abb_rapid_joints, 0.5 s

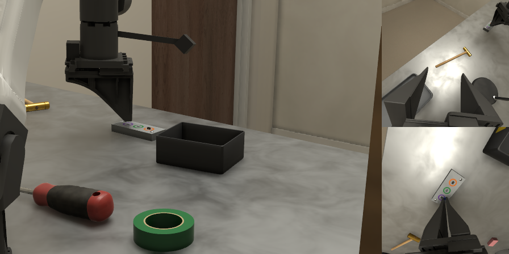R joints 36 38 74 68 89 -106, 441 -66 32, -1 2 -100, -61 -79 -1, 4. L joints -33 -10 137 34 43 106, 369 315 118, 58 -50 -65, -72 -68 -12, 75. Camera -179 -813 291, 69 67 -28, 70 -71 2
T_ROB_R: MoveAbsJ [36.5,38.1,73.8,67.9,88.8,-106.0], vmax, fine, tool0;
T_ROB_R: g_MoveTo 4.5;
T_ROB_L: MoveAbsJ [-32.5,-10.0,137.1,34.2,43.0,106.1], vmax, fine, tool0;
T_ROB_L: g_MoveTo 75.0;

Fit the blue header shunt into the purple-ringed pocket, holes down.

T_ROB_R: MoveAbsJ [36.5,39.1,73.8,67.9,88.8,-106.0], vmax, fine, tool0;
T_ROB_R: g_MoveTo 3.4;
